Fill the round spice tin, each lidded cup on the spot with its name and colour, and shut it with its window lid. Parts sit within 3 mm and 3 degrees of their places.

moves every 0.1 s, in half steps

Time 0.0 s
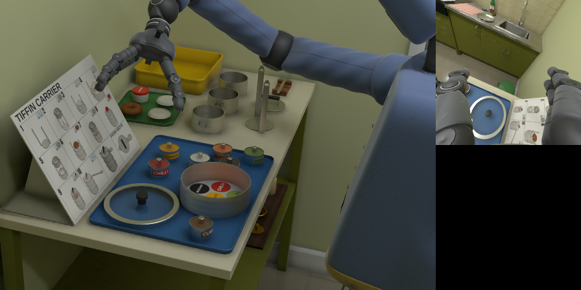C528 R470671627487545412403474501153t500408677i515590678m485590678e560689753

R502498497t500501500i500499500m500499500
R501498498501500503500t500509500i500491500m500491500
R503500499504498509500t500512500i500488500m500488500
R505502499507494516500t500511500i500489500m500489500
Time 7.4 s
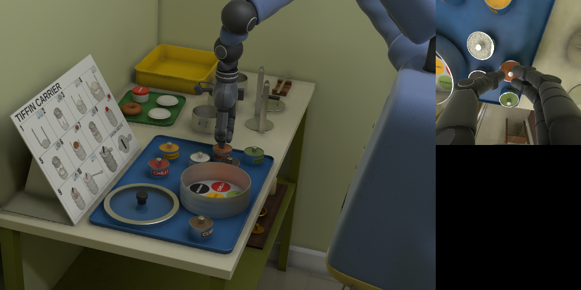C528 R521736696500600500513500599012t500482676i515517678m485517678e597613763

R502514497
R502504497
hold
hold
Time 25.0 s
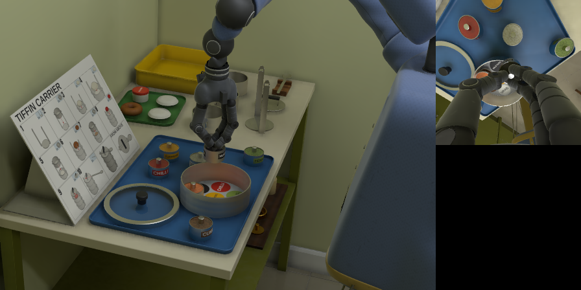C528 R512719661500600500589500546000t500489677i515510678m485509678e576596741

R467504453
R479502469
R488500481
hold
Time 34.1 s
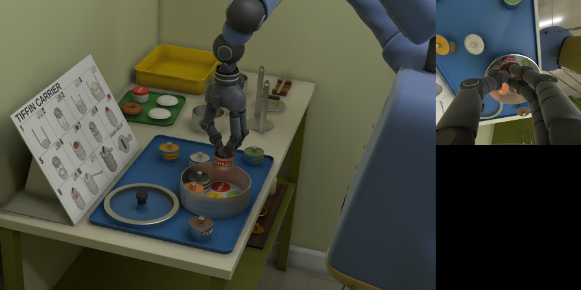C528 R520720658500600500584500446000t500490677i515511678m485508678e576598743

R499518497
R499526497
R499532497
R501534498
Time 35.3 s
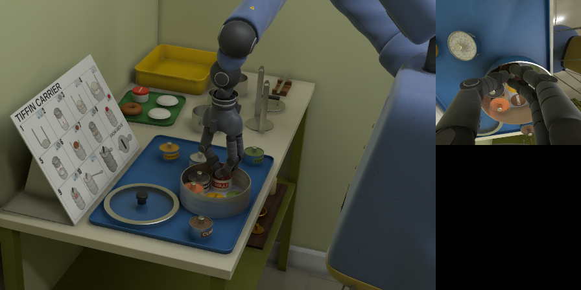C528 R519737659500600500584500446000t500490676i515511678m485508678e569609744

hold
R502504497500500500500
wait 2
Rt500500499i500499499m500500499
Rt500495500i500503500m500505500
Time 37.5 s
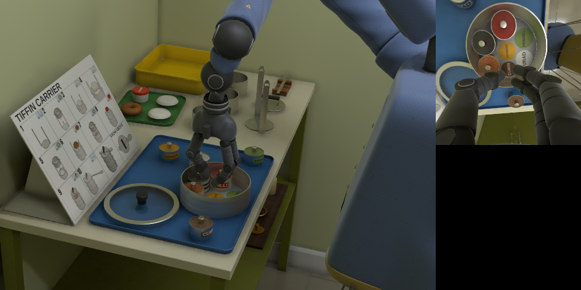C528 R513728631500600500591500459012t500482677i515517678m485516678e553600723

R479502397500482500500e438504424
R479502402500482500500e444504423
R481500414499486502500e457504435
R488500430499492502500e467504450
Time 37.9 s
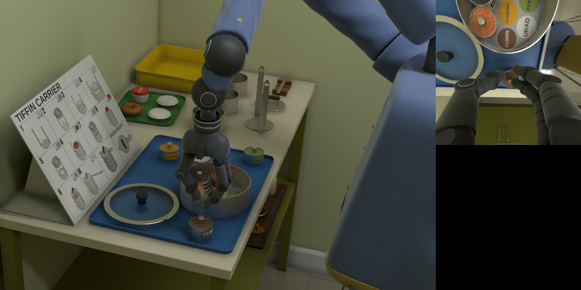C528 R508729610500600501596500471012t500482677i515517678m485516678e540600705

R492500454497496501500e479506469
R496500472
R499498486500498500500
hold
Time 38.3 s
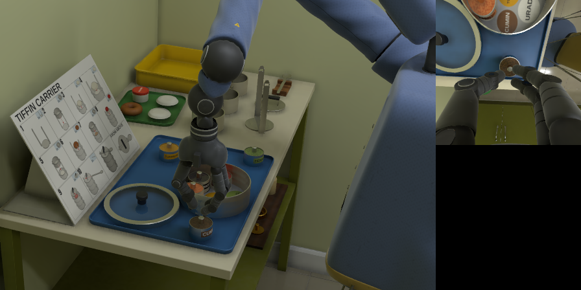C528 R507729603500600500596500473012t500482677i515517678m485516678e537600698

R499498497
hold
hold
hold
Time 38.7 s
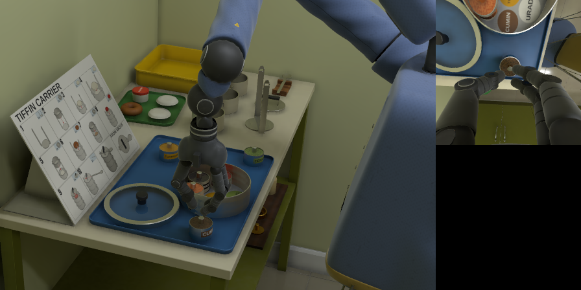C528 R507729603500600500596500473012t500482677i515517678m485516678e536600698

R503508499
R502520501
R501530503
R501534503
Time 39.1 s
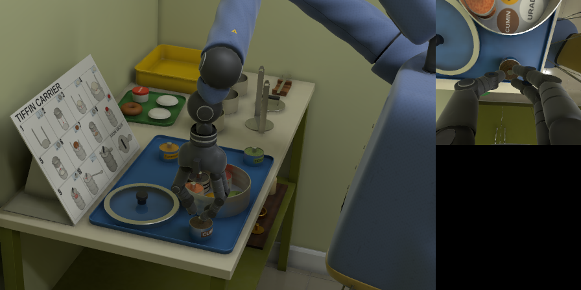C528 R507735604500600500596500473012t500482677i515517678m485516678e535603699

R502528501
R501516498
R500506496
hold
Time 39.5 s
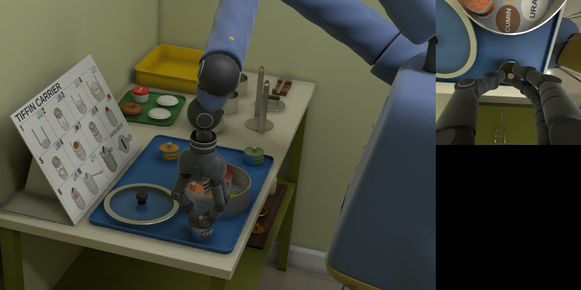C528 R507738604500600500596500473012t500482677i515517678m485516678e533606699

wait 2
Rt500505500i500495500m500495500
hold
Rt500505500i500495500m500495500
Rt500505500i500495500m500495500
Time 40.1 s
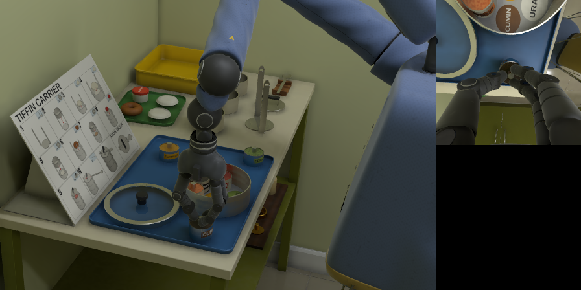C528 R507738604500600500596500473003t500487677i515513678m485512678e533606699

Rt500505500i500495500m500495500
Rt500500499i500495500m500495500
Rt500502499i500498499m500498499
hold
R501502498t500505499i500498499m500498499
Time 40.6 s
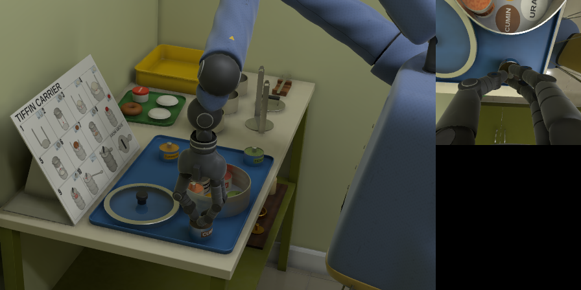C528 R507738604500600500596500473000t500488677i515510678m485510678e533606699

R501506498m500497499
hold
R502500497
R502492497
R501482498
R501464498
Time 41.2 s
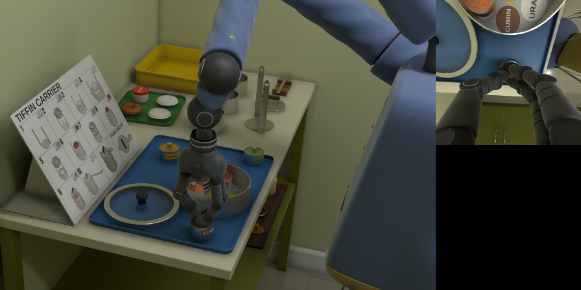C528 R507736604500600500596500473000t500489677i515510679m485509678e534606699

R502446497e523466509
R502434501500498500500e531458511
R503432511500492500500e535458519
R506444529500486500500e542466532
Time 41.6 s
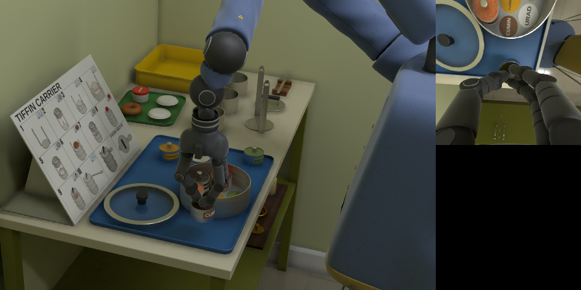C528 R508723606500600500597500476000t500489677i515510679m485509678e540597701

R510466550500482500500e544478547
R514482566500478500500
R515494576501474498500
R514500571501476498500
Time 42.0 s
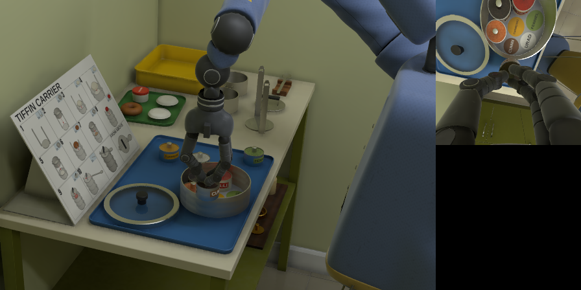C528 R510719620500600500600500492000t500489677i515510679m485509678e551593714

R513502557501484498500
R509502540500490500500
R505502524502494501500e517500519
R503500511e509496505
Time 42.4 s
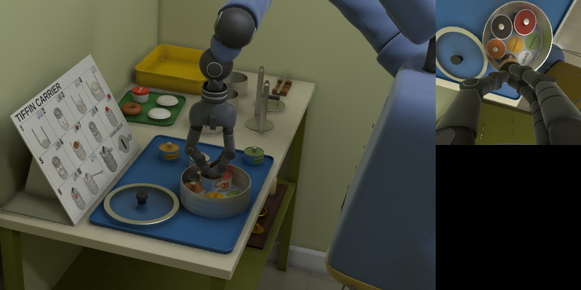C528 R512720630500600499600500502000t500489677i515510679m485509678e557594722

R502498501e502500504
R501498498501500498500e501502503
hold
hold
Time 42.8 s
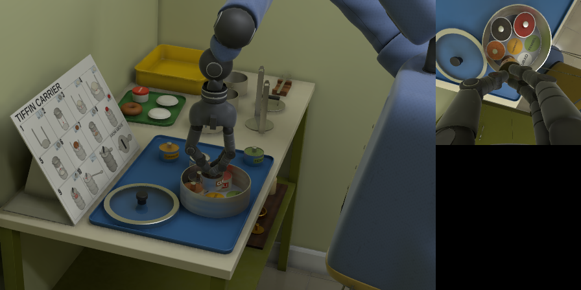C528 R512720631500600500600500502000t500489677i515510679m485509678e557593722

R500508496
R500520496
R500528496
R499532497
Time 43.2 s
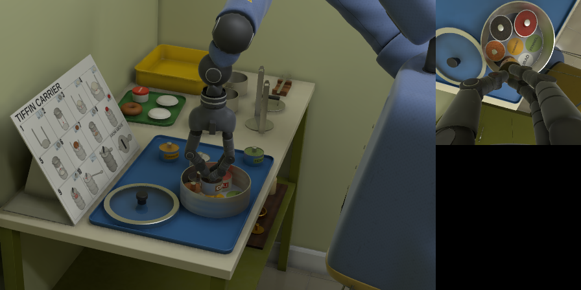C528 R512724631500600500600500502000t500489677i515510679m485509678e555596721

R500532496
R500532496
R498532496
R496532495e484520500
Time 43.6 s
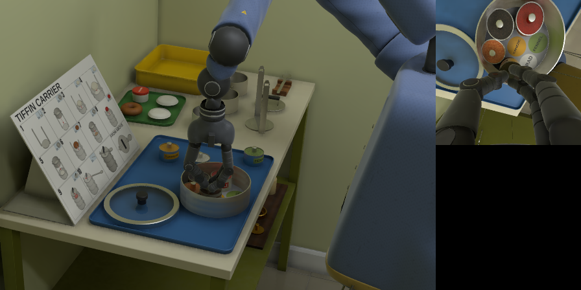C528 R512732630500600500600500502000t500489677i515510679m485509678e551602721

R498526496
R500520496
R500514496
R501508498
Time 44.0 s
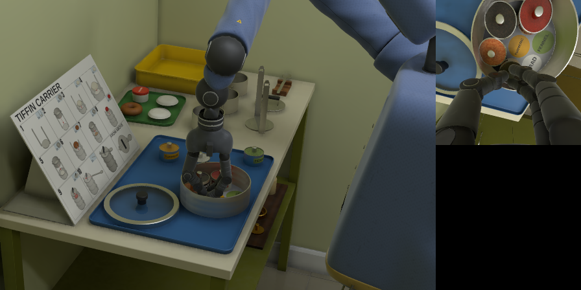C528 R511737630500600500600500502000t500490677i515510679m485509678e548604720

hold
R501504498
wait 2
Rt500502499i500498499m500499499
Rt500498499i500502499m500502499
Rt500494500i500505500m500506500
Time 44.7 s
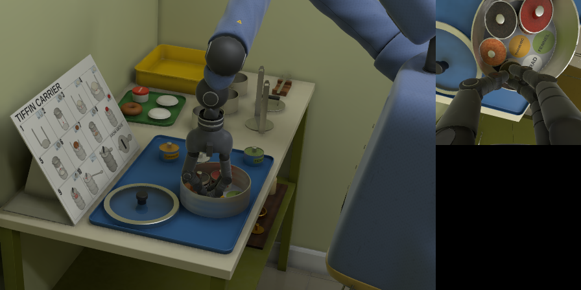C528 R511737630500600500600500502000t500489676i515510678m485510677e548605721

R501504498t500492500i500506500m500507500
Rt500491502i500507501m500508501
Rt500492502i500507501m500508501
Rt500493502i500507501m500507501
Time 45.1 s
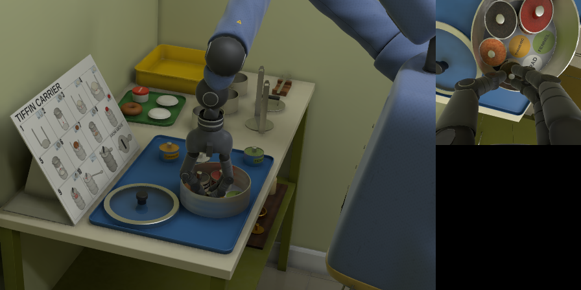C528 R511737630500600500600500502009t500484675i515515677m485516677e548605721

Rt500493502m500505501
R501498498i500504501
R501488498t500499501i500499500m500500501
R501470498t500503500m500498500
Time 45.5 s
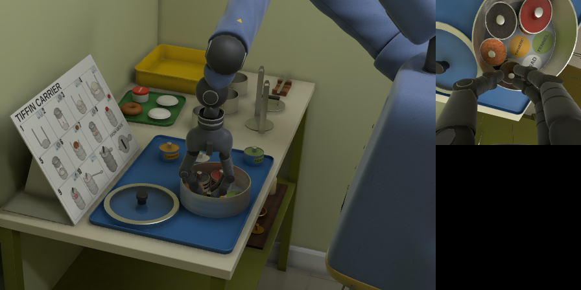C528 R511735630500600500600500502016t500480677i515519678m485519678e548604721

R500450500i500497499m500497499
R498452511500494500500t500501500i500499500m500498500
R493466528500486500500e533480522
R489484542500478500500e533488527
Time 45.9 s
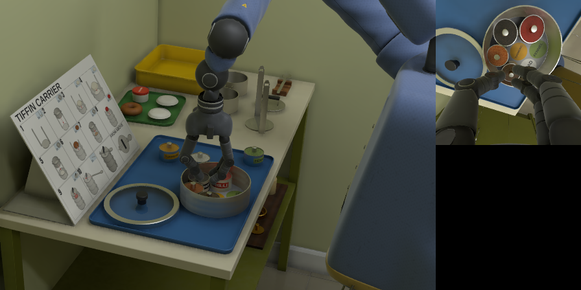C528 R510727635500600500600500509012t500483676i515517678m485517678e555598723

R487496546500472500500e528498528
R486502547500470500500e525502529
R487502546500468500500
R488500544500470500500
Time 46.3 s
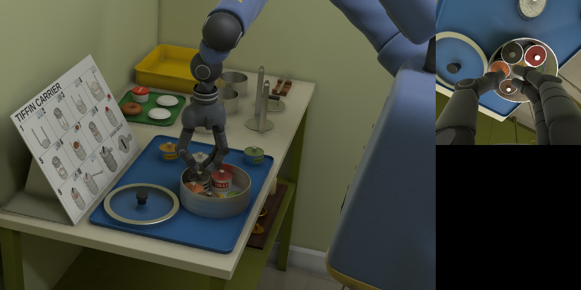C528 R507727646500600499594500533012t500482677i515517678m485517678e561598729

R490502545502472501500
R492502537502478501500
R495500525500488500500
R496500511
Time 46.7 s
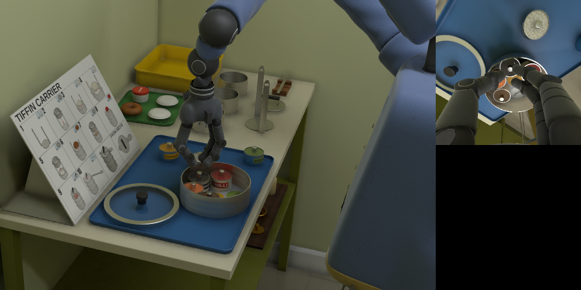C528 R505728654500600499589500545012t500482677i515517678m485517678e565599734

R499498502502498501500
hold
hold
hold
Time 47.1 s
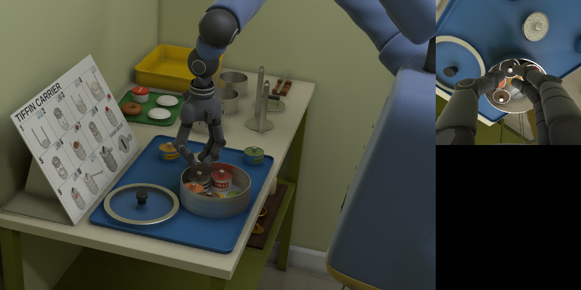C528 R505728654500600500589500546012t500482677i515517678m485517678e565598734

R499510497
R499520497
R500530496
R502534497
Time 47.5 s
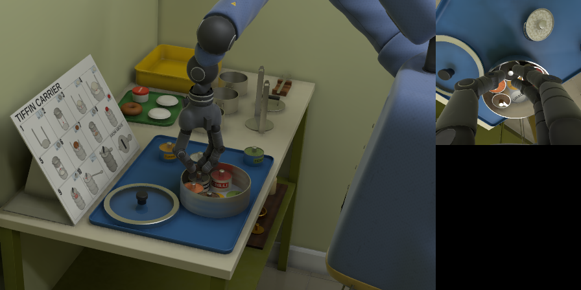C528 R505734654500600500589500546012t500482677i515517678m485517678e563601734

R502526497
R501516498e493508500
hold
hold
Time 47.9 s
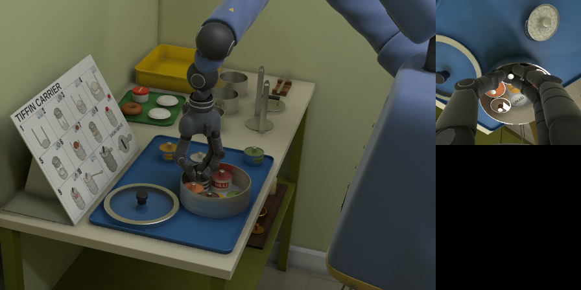C528 R505737654500600500589500546012t500483676i515517678m485517678e561603734

hold
Rt500504500i500496500m500495500
hold
Rt500505500i500495500m500495500
Rt500505500i500495500m500494500
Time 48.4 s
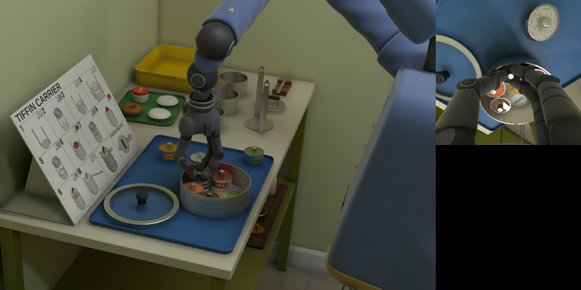C528 R505737654500600500589500546005t500486676i515514678m485513678e561603734

R500500496t500505500i500495500m500499500
Rt500499500i500495500
Rt500501499i500500499m500498499
Rt500502499i500499499m500496499
hold
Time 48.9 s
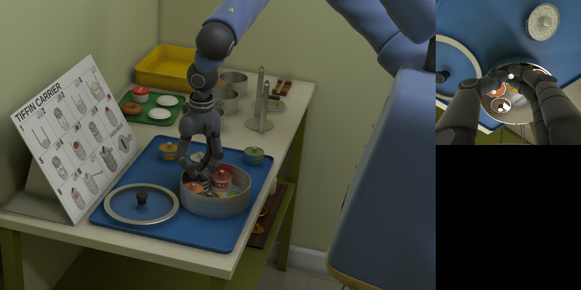C528 R505737653500600500589500546000t500488676i515510678m485511678e561603734

R501504498
R501506498
R501502498
R501496498
R502494497
R504496498
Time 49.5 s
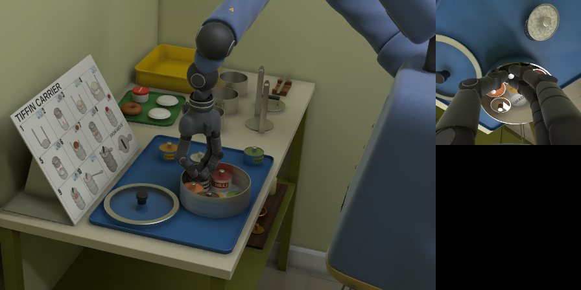C528 R505737654500600500589500546000t500488677i515510678m485510678e561603734

R504498498t500503499
R502500497
R501502498
R501504498
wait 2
Rt500501499m500498499
Rt500498500i500502500m500501500
Rt500495500i500505500m500505500
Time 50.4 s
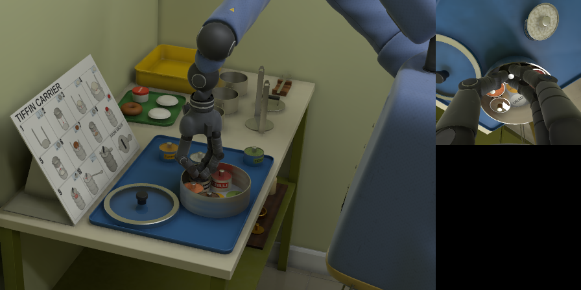C528 R505737654500600500589500546000t500488676i515510678m485510678e561604734

Rt500494500i500506500m500506500
Rt500493501i500506501m500507501
Rt500493502i500505501m500507501
R499496497t500494502i500505501m500506501
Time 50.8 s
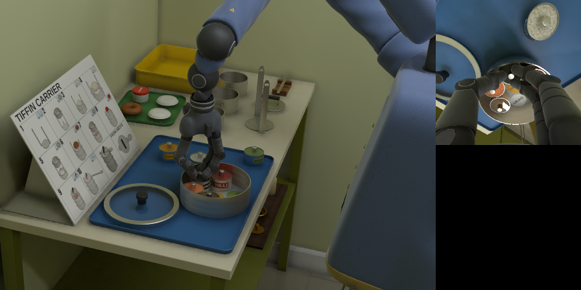C528 R505737654500600500589500546008t500484676i515515677m485515677e561604734

R499486497t500494502m500505501
R500468500i500501500m500501500
R501452505t500501500i500499500m500499500
R503456523500496500500i500498500m500498500
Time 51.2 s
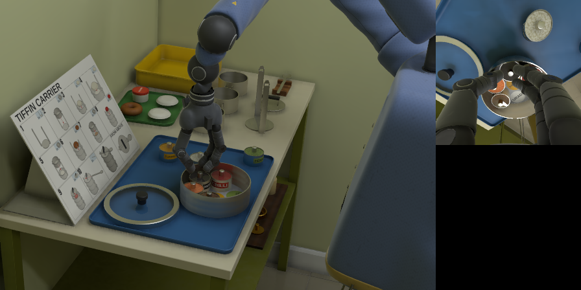C528 R505731654500600500589500546017t500479677i515518678m485518678e564600735

R500474547501488498500t500503499e540488523
R500492567501478498500e543496530
R500502579500472500500e547504539
R499504576500472500500e543506537
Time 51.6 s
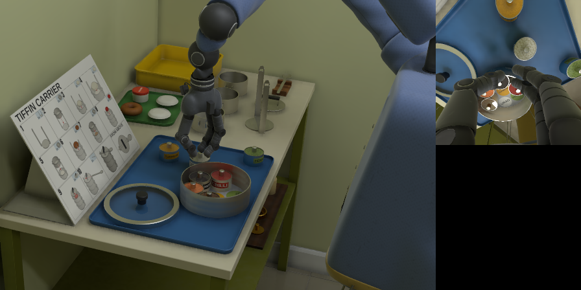C528 R505728669500600500581500559013t500482677i515517678m485517678e574598741

R501504566500476500500
R500502547502484501500
R500498528502492501500
R501498514503496499500
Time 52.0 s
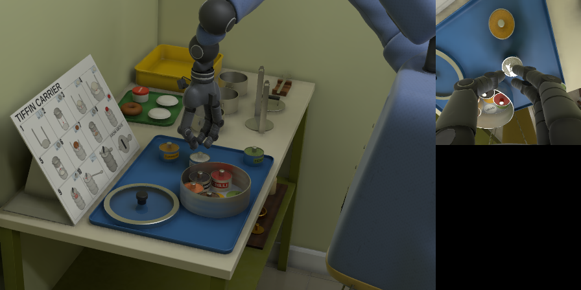C528 R505729680500600499572501569013t500482676i515517678m485517678e580600746

hold
hold
R502498497500500500500
hold
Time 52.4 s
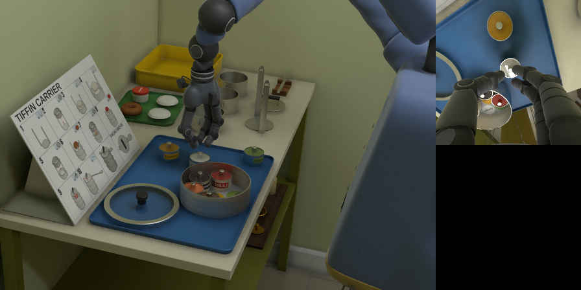C528 R505729681500600500572500570013t500482676i515517678m485517678e580599746

R501504498
R499514497
R500524496
R502532497
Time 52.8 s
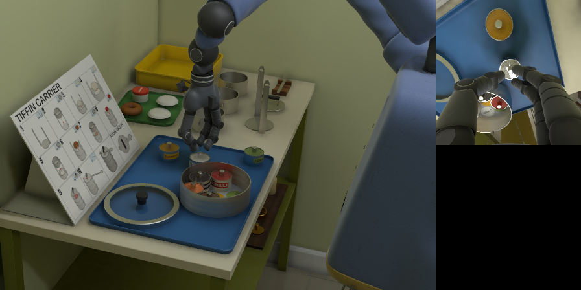C528 R505733681500600500572500570013t500482676i515517678m485517678e579602747

R501530498
R502522497
R502510497e496506502
hold
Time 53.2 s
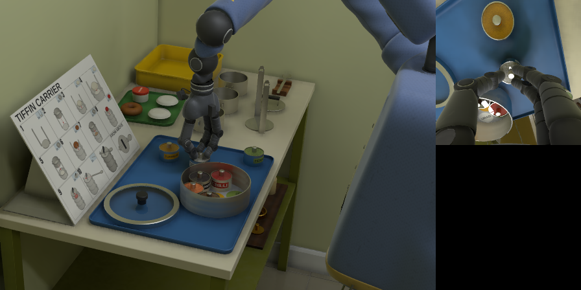C528 R505738681500600500572500570012t500482676i515517678m485517678e577604747

R501500498
hold
hold
Rt500504500i500495500m500495500
hold
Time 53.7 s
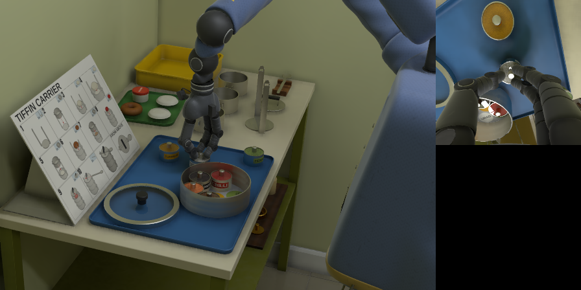C528 R505738681500600500572500570009t500483676i515515678m485515678e577604747

Ri500495500m500495500
Rt500504500i500495500m500495500
Rt500504500i500495500m500495500
Ri500495500m500495500
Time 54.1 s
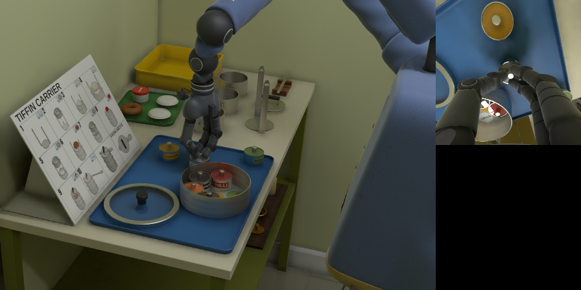C528 R505738681500600500572500570000t500487676i515510678m485510678e577604747

Rt500500499i500499499m500499499
Rt500502499i500498499m500499499
R501504498
R501508498t500503499i500497499m500497499
hold
R501500498
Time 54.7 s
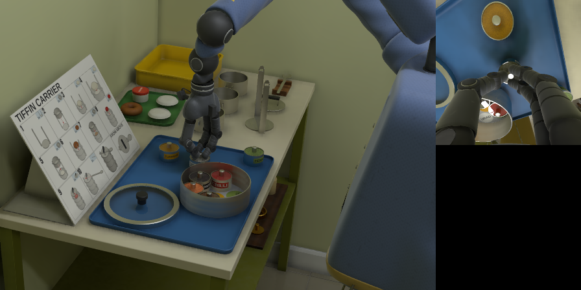C528 R505738681500600500572500570000t500488676i515510678m485509678e577604747

R501492498
R502482497
R500462496
R500440496
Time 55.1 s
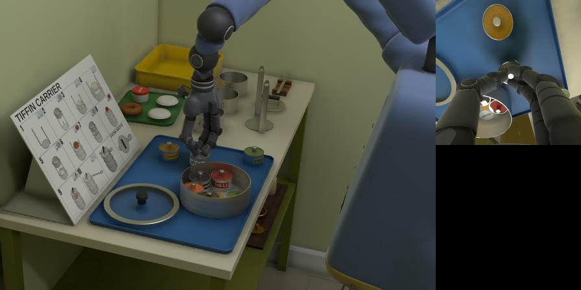C528 R505734681500600500572500570000t500488676i515509678m485509678e579602747

R503430490500498500500e524462491
R508430482500496500500e523458485
R515444463500492500500
R524466440501490498500
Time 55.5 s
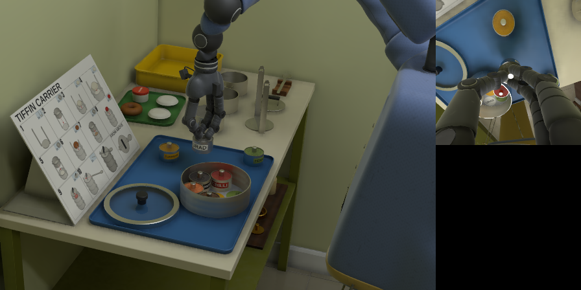C528 R507720677499600500569501572000t500488676i515509678m485509678e583593744

R530484422501486498500
R536494412500484500500
R539498410498482499500e472488469
R540498408498482499500e469486466
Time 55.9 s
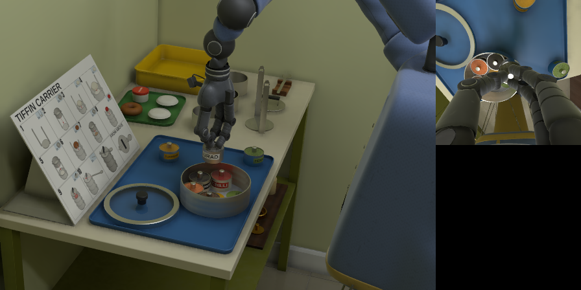C528 R515719659500600500560500580000t500488676i515509678m485509678e577589737

R538498408498484499500e466490464
R535498414498486499500
R532500426498488499500
R527504439498492499500
